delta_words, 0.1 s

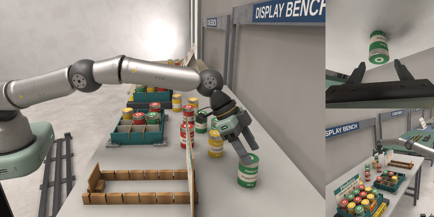R 225 344 514, 47 83 -30, 54 0 84, 70. Base. Camera 449, -2 36 93, 100 5 0

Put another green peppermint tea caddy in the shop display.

R down 25 B500500500
